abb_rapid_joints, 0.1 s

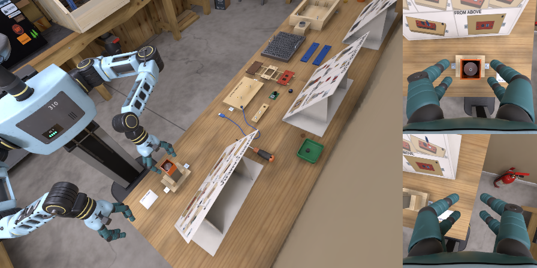R joints 66 26 -55 91 52 -93 125, 592 -95 193, 40 11 -91, 26 -97 0, 36, tips 19 -26 131, 19 26 131, -19 26 131, -19 -26 131. L joints 94 47 -95 112 -111 78 -20, 526 155 174, 41 1 -91, 3 -100 0, 70, tips 19 43 131, 19 -43 131, -19 -43 131, -19 43 131. Torso joints 751. Base. Camera 963 65 861, -47 33 -82, 76 63 -18
T_ROB_R: MoveAbsJ [65.8,25.5,-54.9,90.8,51.8,-93.0,125.4], vmax, fine, tool0;
T_ROB_R: g_MoveTo 35.6;
T_ROB_R: Set_thumb [18.6,-26.2,131.3];
T_ROB_R: Set_index [18.6,25.6,131.2];
T_ROB_R: Set_middle [-18.6,26.5,130.7];
T_ROB_R: Set_ring [-18.6,-26.4,130.8];
T_ROB_L: MoveAbsJ [93.9,46.6,-95.0,112.0,-111.3,77.9,-20.3], vmax, fine, tool0;
T_ROB_L: g_MoveTo 69.7;
T_ROB_L: Set_thumb [18.6,42.9,130.6];
T_ROB_L: Set_index [18.6,-43.1,131.1];
T_ROB_L: Set_middle [-18.6,-42.7,130.8];
T_ROB_L: Set_ring [-18.6,42.9,131.3];
Set_torso [751.3];
Set_base [0.0,0.0,0.0];

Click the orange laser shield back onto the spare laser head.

T_ROB_R: MoveAbsJ [65.8,25.5,-54.9,90.9,51.8,-93.0,125.4], vmax, fine, tool0;
T_ROB_R: g_MoveTo 36.1;
T_ROB_R: Set_thumb [18.6,-26.3,130.5];
T_ROB_R: Set_index [18.6,25.5,130.6];
T_ROB_R: Set_middle [-18.6,26.2,130.9];
T_ROB_R: Set_ring [-18.6,-26.9,130.7];
T_ROB_L: MoveAbsJ [98.6,52.8,-91.2,118.4,-105.3,83.2,-22.0], vmax, fine, tool0;
T_ROB_L: g_MoveTo 70.5;
T_ROB_L: Set_thumb [18.6,43.5,130.5];
T_ROB_L: Set_index [18.6,-43.4,131.1];
T_ROB_L: Set_middle [-18.6,-43.0,130.8];
T_ROB_L: Set_ring [-18.6,43.2,131.2];
Set_base [-0.1,-0.2,0.0];
